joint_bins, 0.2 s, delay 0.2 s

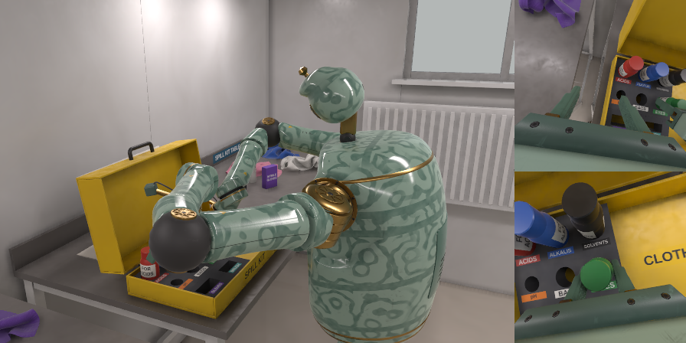R joints 110 4 -112 104 -136 85 -97, 474 32 71, 43 0 -90, -1 -100 -1, 41. L joints 121 68 -104 139 99 -93 101, 448 263 186, 50 0 -87, 0 -100 0, 71. Torso joints 286. Base. Camera -144 1027 667, 40 -87 -30, -91 -41 -1

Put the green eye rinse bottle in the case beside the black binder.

128 128 128 128 128 128 128 125 128 128 128 128 128 128 128 164 128 128 128 128
